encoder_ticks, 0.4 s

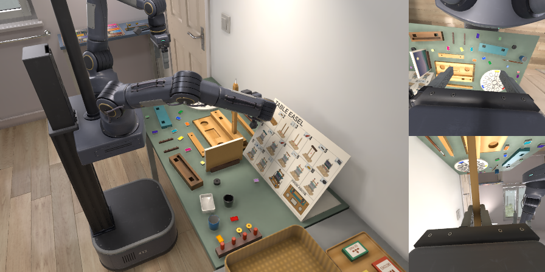R joints 42 56 25 59 29 93 -119, 543 -281 242, 0 97 -25, -100 0 -1, 15. L joints -54 23 -1 94 -12 79 57, 304 -52 369, 0 0 -100, 0 100 0, 110. Torso joints 572. Base. Camera -22 -1257 911, 31 73 -62, 91 -41 -4
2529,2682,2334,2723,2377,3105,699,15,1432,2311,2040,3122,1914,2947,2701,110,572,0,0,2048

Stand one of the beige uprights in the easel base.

2531,2700,2331,2721,2371,3098,689,0,1433,2312,2040,3120,1914,2949,2700,110,571,0,0,2048
